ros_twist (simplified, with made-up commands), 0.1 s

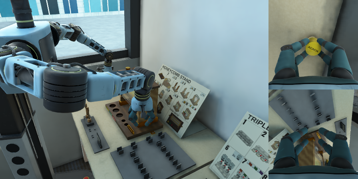R 484 -196 221, 2 17 -98, -99 11 0, 27, tips 18 -22 131, 19 22 131, -19 22 131, -19 -22 132. L 341 568 53, -15 2 -99, -41 91 8, 18, tips 19 17 130, 19 -17 130, -19 -19 130, -19 18 130. Base. Camera 360 -822 717, 13 87 -48, 99 -15 0

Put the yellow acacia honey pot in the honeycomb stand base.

right_twist: {linear: {x: 0.000, y: 0.000, z: 0.000}, angular: {x: 0.00, y: 0.00, z: 0.00}}
right_gripper: {position: 0.027}
right_thumb: {thumb_x: 0.000, thumb_y: 0.000, thumb_z: 0.000}
right_index: {index_x: 0.000, index_y: 0.000, index_z: 0.000}
right_middle: {middle_x: 0.000, middle_y: 0.000, middle_z: 0.000}
right_ring: {ring_x: 0.000, ring_y: 0.000, ring_z: 0.000}
left_twist: {linear: {x: 0.021, y: -0.225, z: 0.031}, angular: {x: 0.00, y: 0.00, z: -1.45}}
left_gripper: {position: 0.003}
left_thumb: {thumb_x: 0.000, thumb_y: 0.000, thumb_z: 0.000}
left_index: {index_x: 0.000, index_y: 0.000, index_z: 0.000}
left_middle: {middle_x: 0.000, middle_y: 0.000, middle_z: 0.000}
left_ring: {ring_x: 0.000, ring_y: 0.000, ring_z: 0.000}
cmd_vel: {linear: {x: 0.000, y: 0.000}, angular: {z: 0.00}}
